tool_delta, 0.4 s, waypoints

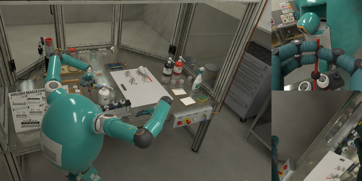R 180 991 1055, -31 91 26, -86 -39 34, 126, tips 0 -75 146, 12 74 147, -12 74 147. L -264 1029 1435, 16 7 -98, -96 23 -14, 0, tips 0 9 129, 12 -7 131, -12 -7 130. Base. Camera 1334, 6 58 81, 99 -11 0

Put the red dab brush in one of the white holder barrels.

R500500500t500500500i500500500m500500500 L500487517501509474500t500495496i500504498m500503499 B500500500
